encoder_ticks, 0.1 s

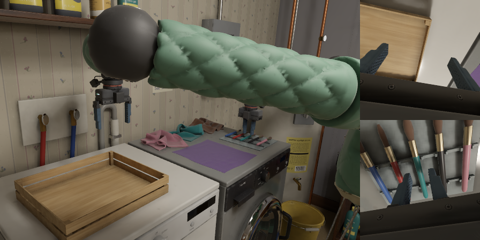R joints 99 59 -111 121 -94 75 -28, 647 -276 48, 0 0 -100, -100 0 0, 31. L joints 111 56 -113 95 101 -83 36, 820 414 186, 0 0 -100, 0 -100 0, 110. Torso joints 653. Base. Camera 35 944 449, 64 -72 -26, -74 -67 4
3173,2716,779,3430,978,2907,1733,31,3306,2686,758,3125,3193,1105,2453,110,653,0,0,2048

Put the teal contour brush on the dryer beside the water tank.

3163,2712,770,3425,965,2893,1736,30,3305,2686,757,3125,3192,1107,2453,110,655,0,0,2048
